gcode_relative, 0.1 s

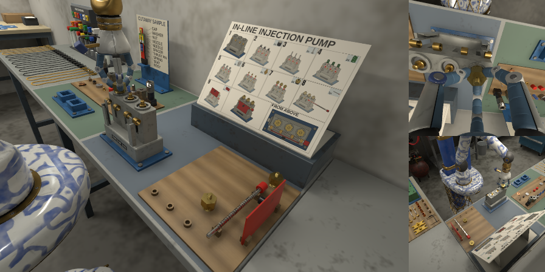R 412 163 988, 1 0 -100, 37 93 0, 26, tips 0 -21 145, 18 10 145, -18 11 145. Base. Camera 110 -453 1237, 63 56 -54, 69 -72 7

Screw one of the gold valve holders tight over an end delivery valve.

G91 G1 X0.0 Y0.0 Z0.0 A-0.1 B0.1 C-11.1 S11.4
M100 (thumb) 0.0 1.2 -0.5
M100 (index) -1.1 -0.6 -1.0
M100 (middle) 1.6 -1.1 -1.0
